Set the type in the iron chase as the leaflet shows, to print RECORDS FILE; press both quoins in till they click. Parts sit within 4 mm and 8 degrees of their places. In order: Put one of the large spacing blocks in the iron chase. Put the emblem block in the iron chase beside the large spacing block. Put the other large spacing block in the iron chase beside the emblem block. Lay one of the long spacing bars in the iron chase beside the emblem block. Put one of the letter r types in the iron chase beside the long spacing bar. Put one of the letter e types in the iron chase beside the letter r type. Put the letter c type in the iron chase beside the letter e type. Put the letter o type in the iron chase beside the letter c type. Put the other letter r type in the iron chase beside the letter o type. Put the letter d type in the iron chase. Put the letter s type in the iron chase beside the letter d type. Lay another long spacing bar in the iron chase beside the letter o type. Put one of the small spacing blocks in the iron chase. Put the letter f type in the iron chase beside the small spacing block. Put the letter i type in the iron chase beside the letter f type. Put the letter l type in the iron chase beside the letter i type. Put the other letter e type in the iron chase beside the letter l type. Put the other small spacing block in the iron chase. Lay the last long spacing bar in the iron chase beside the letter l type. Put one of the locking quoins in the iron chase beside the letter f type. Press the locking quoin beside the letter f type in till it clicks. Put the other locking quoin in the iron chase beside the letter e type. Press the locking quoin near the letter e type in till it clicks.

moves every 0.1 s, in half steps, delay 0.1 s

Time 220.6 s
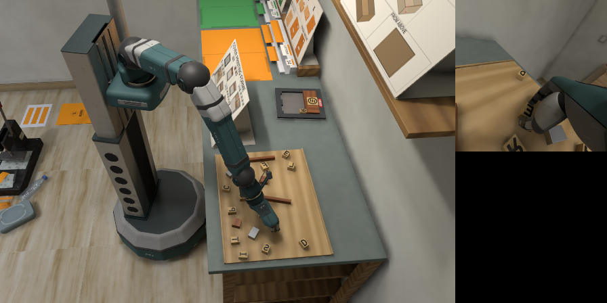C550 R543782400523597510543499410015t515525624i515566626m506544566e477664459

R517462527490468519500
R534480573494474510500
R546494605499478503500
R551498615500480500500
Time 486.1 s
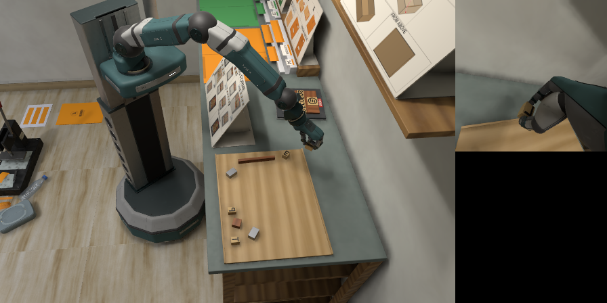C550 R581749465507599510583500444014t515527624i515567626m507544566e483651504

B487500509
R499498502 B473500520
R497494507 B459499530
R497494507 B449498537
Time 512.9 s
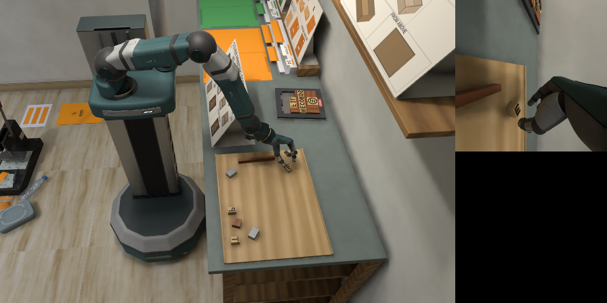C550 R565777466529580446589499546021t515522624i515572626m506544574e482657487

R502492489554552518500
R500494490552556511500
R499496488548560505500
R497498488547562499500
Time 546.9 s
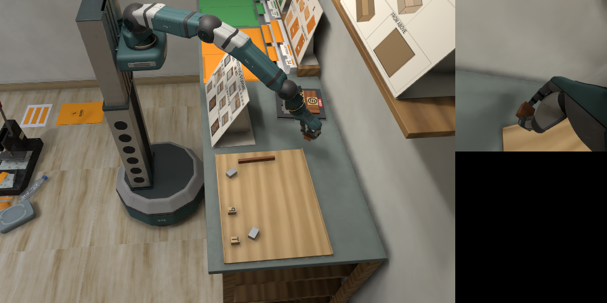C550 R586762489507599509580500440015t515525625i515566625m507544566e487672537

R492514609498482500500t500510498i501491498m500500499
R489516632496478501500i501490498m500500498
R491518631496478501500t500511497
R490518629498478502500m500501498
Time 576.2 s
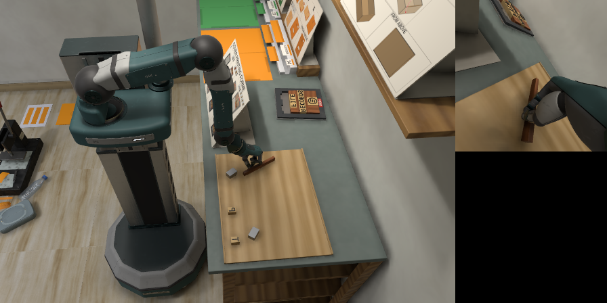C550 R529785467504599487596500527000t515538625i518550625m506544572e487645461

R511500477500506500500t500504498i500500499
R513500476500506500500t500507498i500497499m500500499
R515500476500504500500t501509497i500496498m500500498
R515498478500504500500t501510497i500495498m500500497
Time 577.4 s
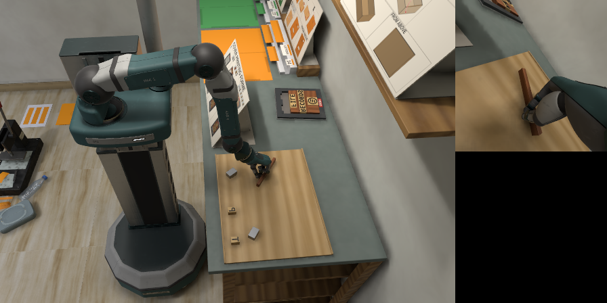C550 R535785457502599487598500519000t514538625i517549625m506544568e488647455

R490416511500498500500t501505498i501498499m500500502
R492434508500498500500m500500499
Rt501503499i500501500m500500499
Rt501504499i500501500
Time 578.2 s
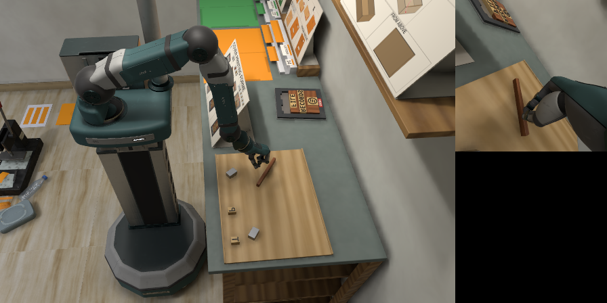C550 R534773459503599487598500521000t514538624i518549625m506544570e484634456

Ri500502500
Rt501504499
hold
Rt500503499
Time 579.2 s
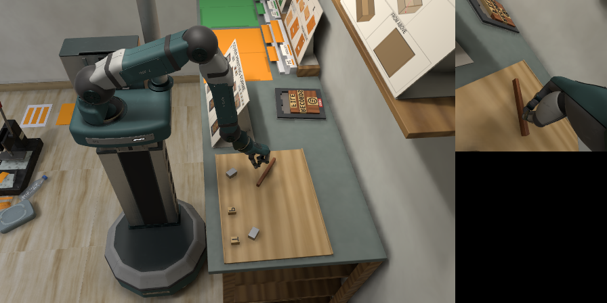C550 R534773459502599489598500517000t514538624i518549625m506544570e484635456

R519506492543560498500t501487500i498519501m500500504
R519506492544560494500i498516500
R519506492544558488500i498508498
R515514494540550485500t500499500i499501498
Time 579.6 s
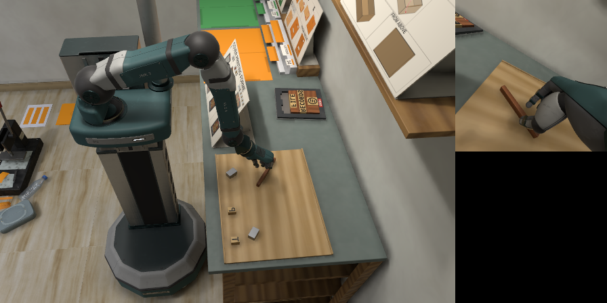C550 R538774459505598518597500476014t515526624i517567627m506543574e485638453

R509528496530536487500t500501500
R505530497518520490500
R503516497507508494500
hold
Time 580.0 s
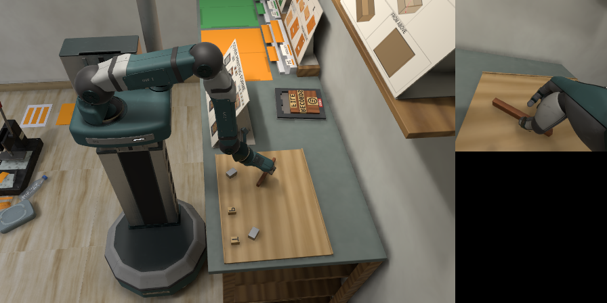C550 R541778459521591536586500450015t515526624i516568625m506544574e488645452

hold
hold
Rt500501500
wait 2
R501512504
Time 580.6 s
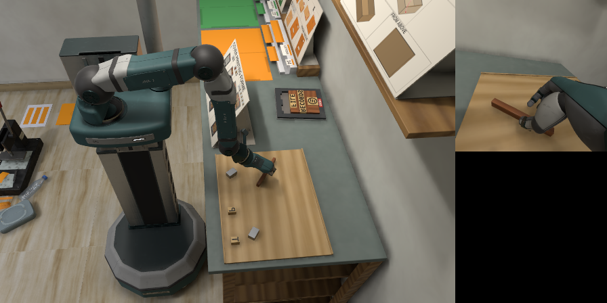C550 R542779459522591536586500449014t515527624i516568625m506544574e488646452

R504524507502500500500
R506528509
R504524509502500500500
R503514505
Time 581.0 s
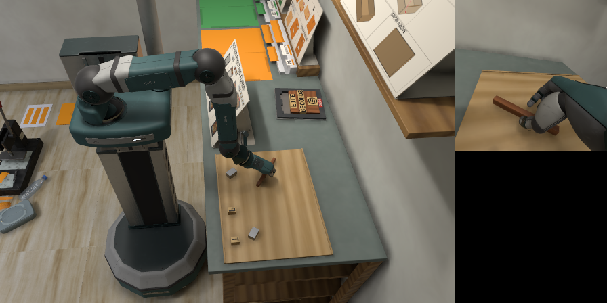C550 R542783460522590537586500449013t515527624i516568625m506544574e489650452

hold
hold
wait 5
Rt500503500i499497500
hold
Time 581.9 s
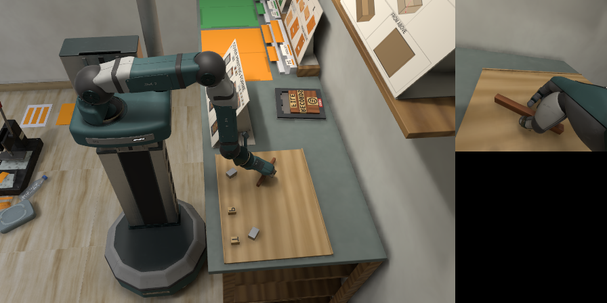C550 R543785461522590538586500449013t515527624i516568625m506544574e489652453

Rt500503500i500497500
Rt500503500i500496500
Rt500503500
Ri500496500
Rt500503500i501496500
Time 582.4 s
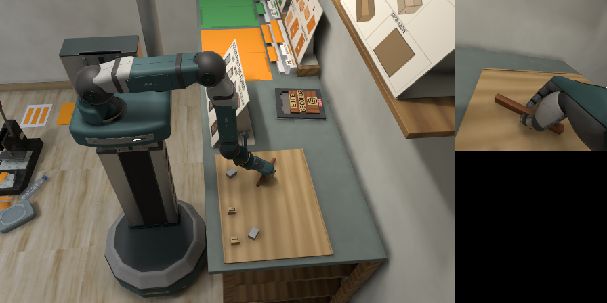C550 R543785461522590538586500449007t515531624i515563626m506544574e489652453

Rt500503500i501496500
Rt500503500i501496500
Rt500503500i500496500
Rt500501500i500498499
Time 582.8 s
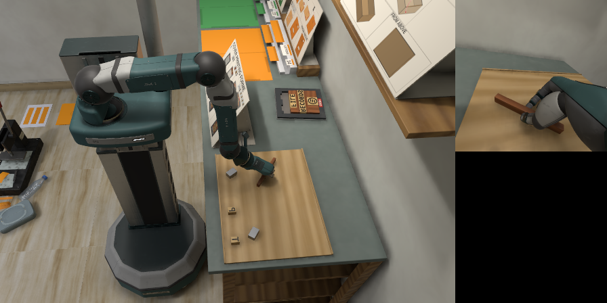C550 R543785461522590538586500449002t515534624i516559626m506544574e489652453

Rt500504499i500495498m500500497
R500500500
Rt500506498i501494498m500500497
Rm500500497
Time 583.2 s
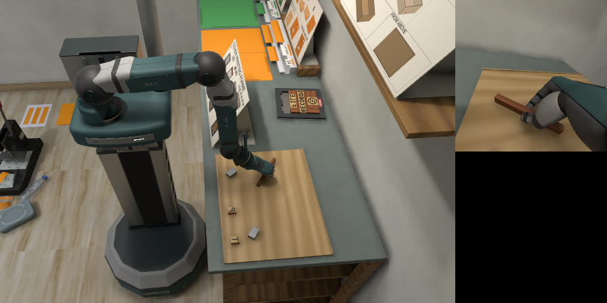C550 R543785461522590538586500449001t515534624i516558625m506544572e489652453

Rm500500497
Rt501505499i501494499m500500497
R500498500
Rm500500497
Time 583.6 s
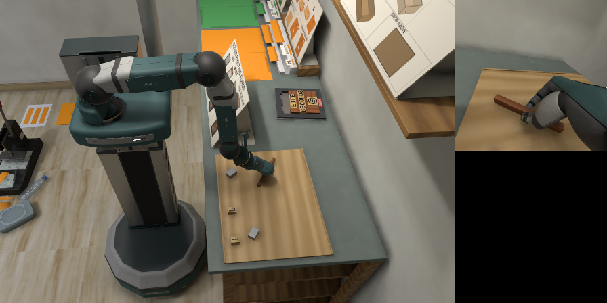C550 R543785461522590538586500449001t515535624i516558626m506544569e489652453

R500496502493492504500
R503496503479476509500
R505496505470464513500
R505498505466460514500
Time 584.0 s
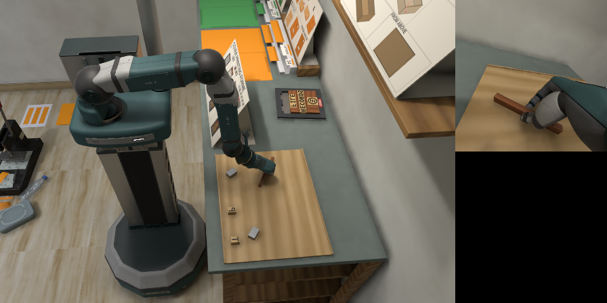C550 R543784461514594531591499459001t515534624i516557626m506544566e489651453

R503498505467458510500
R501498506469456507500
R499498506468456505500
R501498506467456501500
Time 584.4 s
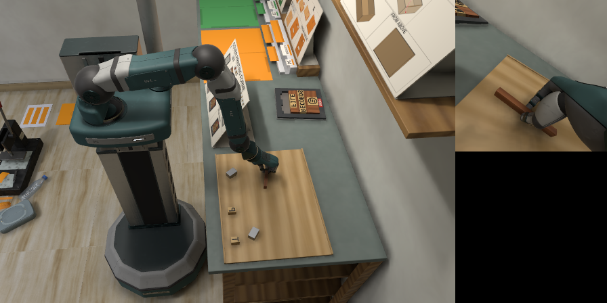C550 R543784461501600509600500490001t515534624i516557626m506544566e488648455

R502498508469456497500
R499500506469456497500
R497500505477466497500
R499500502489484496500
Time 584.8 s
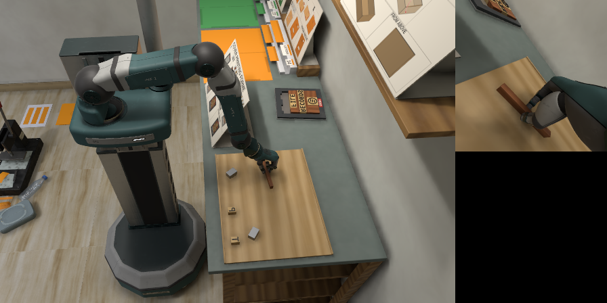C550 R543784461503599486597500523001t515534624i516557626m506544566e488647457

R499490502498496499500
R498476500
R500462500509512502500
R501458496522532505500
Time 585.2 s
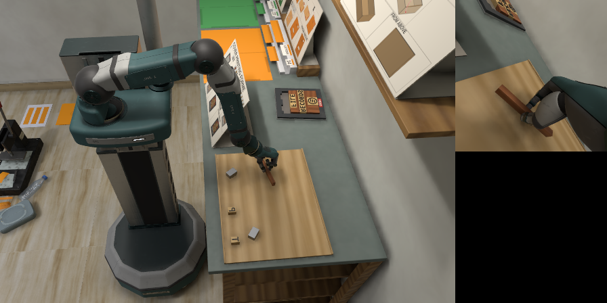C550 R543781462504599484597500526001t515534624i516557626m506544566e488645458

R517454476526540504500
R540452441517534502500
R557450419506526501500
R561452410504522501500
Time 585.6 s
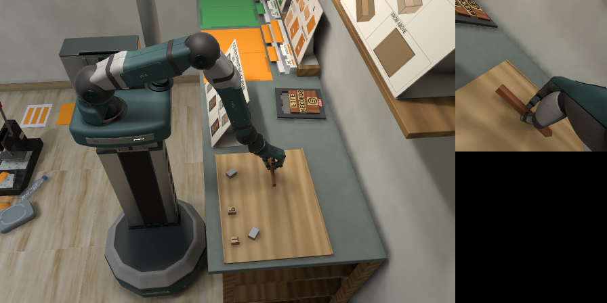C550 R549771454500600498600500500001t515534624i516557626m506544566e485638453

R561450410504522499500
R561450410504520499500
R561450408502520500500
R561450408504518499500
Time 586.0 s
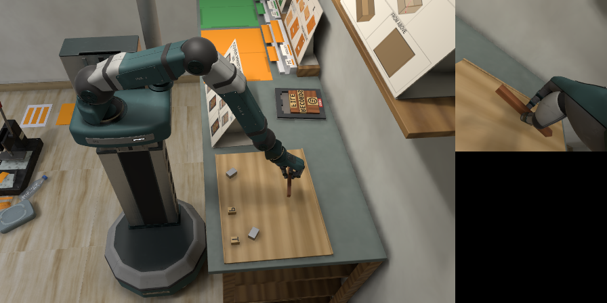C550 R562760436500600501599500485001t515534624i516557626m506544566e484635444

R559450410503518497500
R559452410503518497500
R545462430501514498500
R522480464
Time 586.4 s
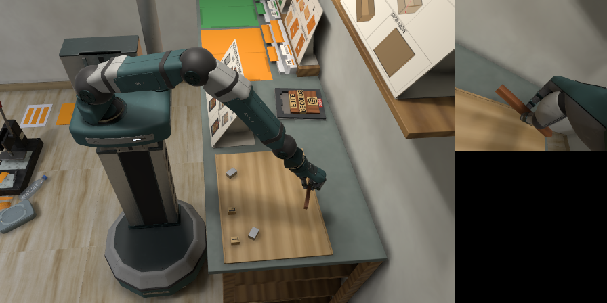C550 R575750417501600504596500471001t515534624i516557626m506544566e483637436

hold
R498500499500500500500
hold
hold
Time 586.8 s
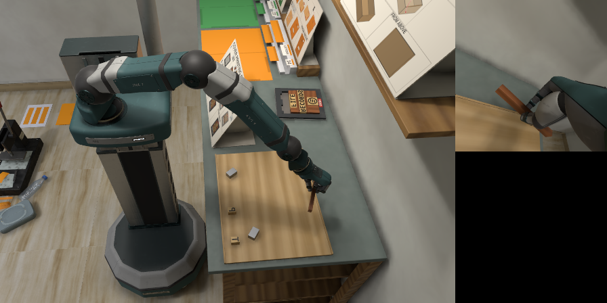C550 R577749415501600504595500470001t515534624i516557626m506544566e483638434

R463500509
R430500516
R445496513
R479498505500500500500
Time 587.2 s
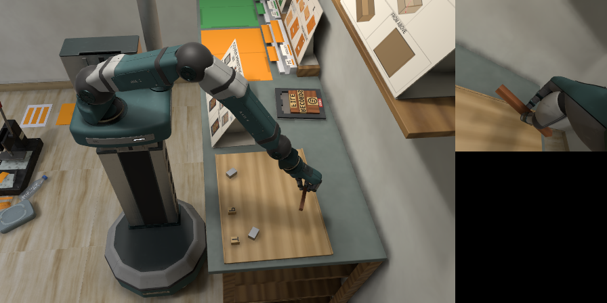C550 R568749416502600504595500470001t515534624i516557626m506544566e481633434

hold
hold
hold
B496500500
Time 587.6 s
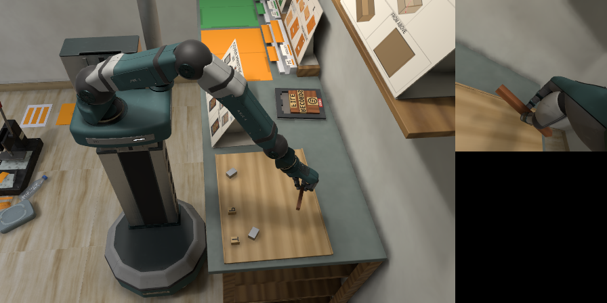C550 R567749417501600504595500470001t515534624i516557626m506544566e480631434

B488500500
B478500500
B470500500
B462500500
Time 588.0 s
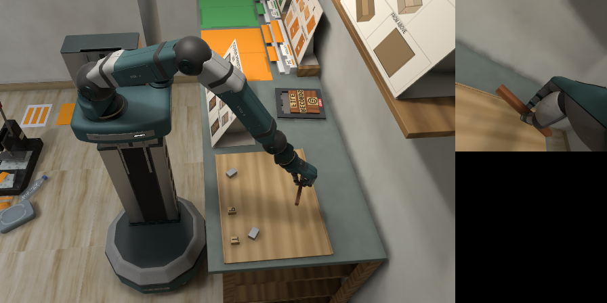C550 R567749423501600504595500470001t515534624i516557626m506544566e480631439

B455500500
B448500500
B443500501
B438500501
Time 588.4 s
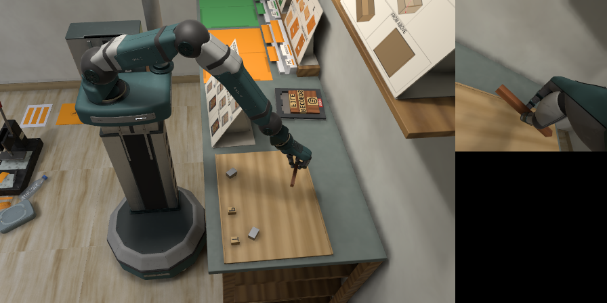C550 R565749443501600504595500470001t515534624i516557626m506544566e478631458

B434500500
B431500500
B429500500
B429500501
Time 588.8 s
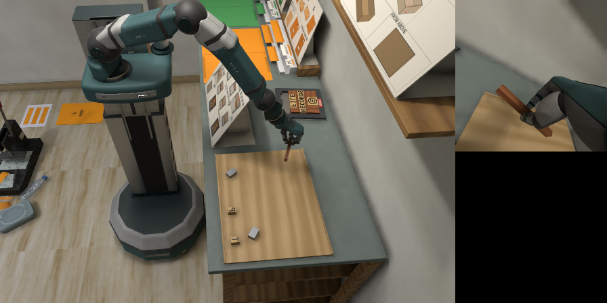C550 R562749472501600504595500470001t515534624i516557626m506544566e476631486

B430500501
B432500500
B434500500
B438500500
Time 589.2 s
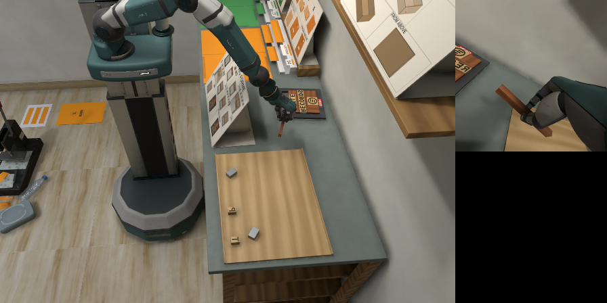C550 R560749502501600504595500470001t515534624i516557626m506544566e473631516

B443500501
B450500500
B457500500
B464500500
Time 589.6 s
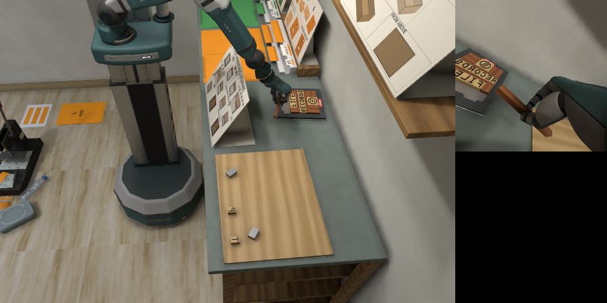C550 R558749526501600504595500470001t515534624i516557626m506544566e471631541

B471500500
B480500500
B489500500
B497500502
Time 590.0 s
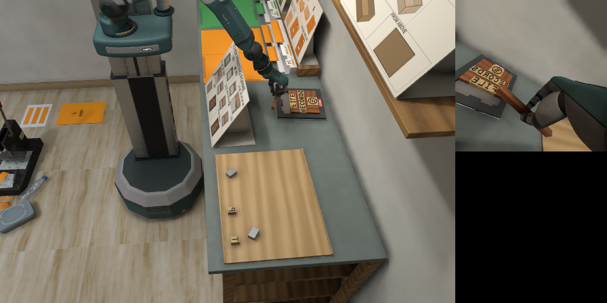C550 R557749538501600504595500470001t515534624i516557626m506544566e470631554

B501500509
B503500519
B503500531
R501500504 B504500541
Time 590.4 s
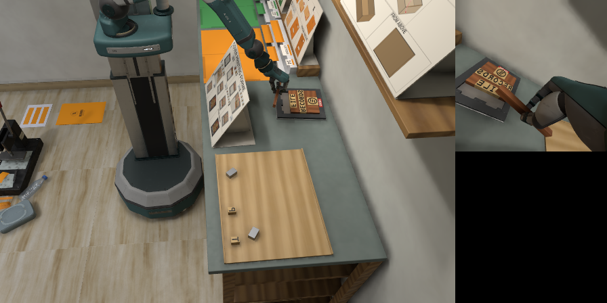C550 R559749543501600504597500474001t515534624i516557626m506544566e471631557

B505500550
B506500558
R500498500 B507500565
B508500571
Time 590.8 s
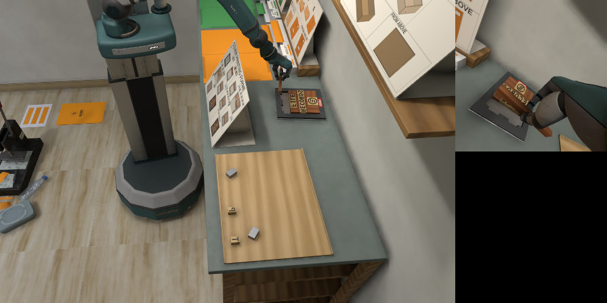C550 R564749568501600504599500489001t515534624i516557626m506544566e475631566

B508500575
R498500500 B508500578
R498500502 B508500580
B508501581
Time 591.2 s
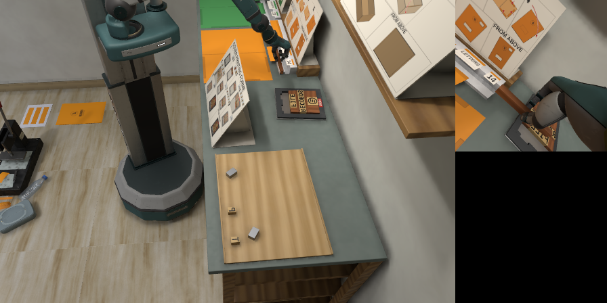C550 R565749603500600504599500512001t515534624i516557626m506544566e479631581

B508501580
B508501576
B507500571
B507500566
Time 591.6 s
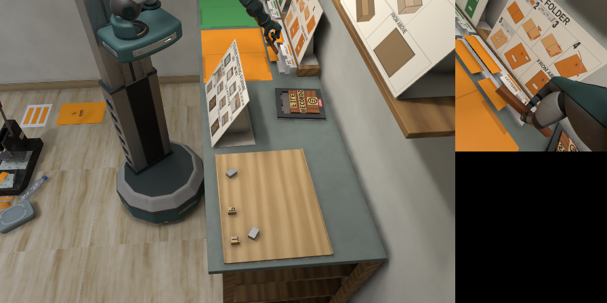C550 R558749640499600504594500535001t515534624i516557626m506544566e479631598

B506500559
B505500551
R501498498 B504500541
B504500531
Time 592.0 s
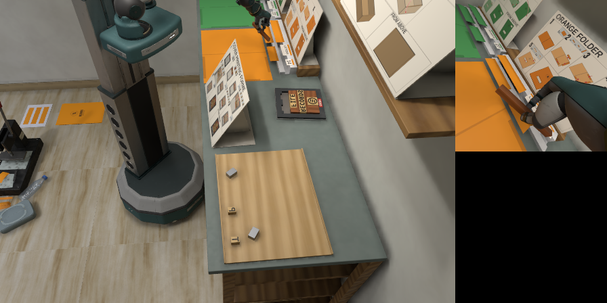C550 R547749664498600504586500550001t515534624i516557626m506544566e476631611

R501500498 B502500521
B501500510
R500500497
hold
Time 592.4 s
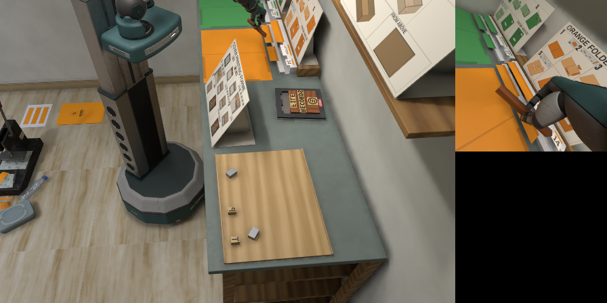C550 R543749672498600504584500555001t515534624i516557626m506544566e475631615

hold
hold
hold
R512510451500508500500t501508498
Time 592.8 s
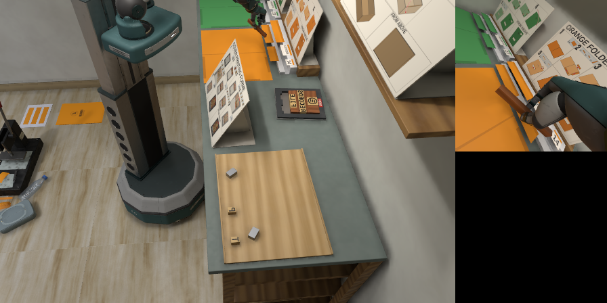C550 R544749671498600504584500554001t515534624i516557626m506544566e475631615

R526518404499516502500t501509497i501493497m500501499
R530522385498518503500t501510497i501492497m500501498
R530522385497518500500m500501498
R530524385497518500500m500500498
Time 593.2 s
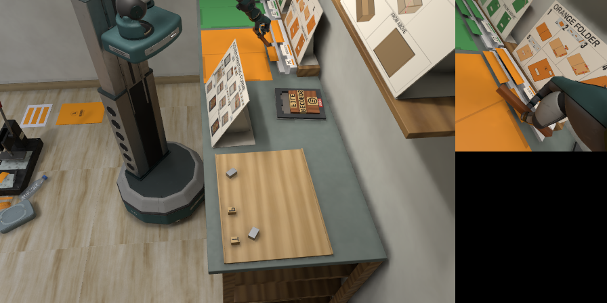C550 R549753652497600503589501545001t515535624i516558626m506545565e478630609

R531524383496520502500
R531522380498520503500
R531522380499520502500
R533524381499520502500
